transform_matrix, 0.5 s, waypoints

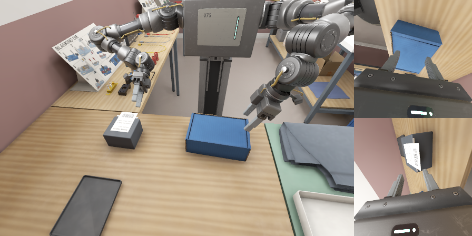R 510 -332 116, 90 2 -44, -44 -8 -90, 50. L 590 120 143, -3 -37 -93, 100 -3 -2, 67. Base. Camera 1053 -21 578, -70 -17 -69, -19 98 -5
right matrix: 0.054 -0.437 0.898 0.510 -0.996 -0.083 0.019 -0.332 0.066 -0.895 -0.440 0.116; gripper: 0.050
left matrix: 0.025 0.999 -0.031 0.590 0.927 -0.035 -0.374 0.120 -0.375 -0.019 -0.927 0.143; gripper: 0.067
base: 0.000 0.000 0.000

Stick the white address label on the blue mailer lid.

right matrix: -0.009 -0.350 0.937 0.488 -1.000 0.002 -0.009 -0.359 0.001 -0.937 -0.350 0.105
